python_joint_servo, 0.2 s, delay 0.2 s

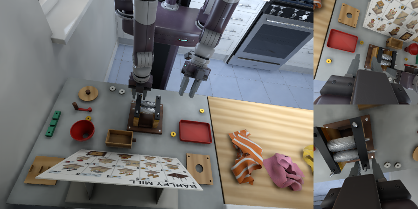R joints -17 25 47 96 -1 11 18, 367 -97 115, 1 0 -100, 0 -100 0, 36. L joints -15 25 13 139 -1 -27 21, 402 97 221, 48 -13 -87, 5 -98 18, 36. Torso joints 775. Base. Camera 811 -82 716, -56 10 -83, -5 99 15
right.servo_j([-0.294, 0.444, 0.816, 1.683, -0.020, 0.188, 0.314])
right.gripper.move(0.036)
left.servo_j([-0.259, 0.444, 0.233, 2.419, -0.016, -0.476, 0.374])
left.gripper.move(0.036)
torso.move(0.775)
base.move(0.000, 0.000, 0.000)

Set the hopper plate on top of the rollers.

right.servo_j([-0.293, 0.415, 0.807, 1.702, -0.019, 0.206, 0.303])
left.servo_j([-0.259, 0.443, 0.233, 2.420, -0.016, -0.476, 0.374])
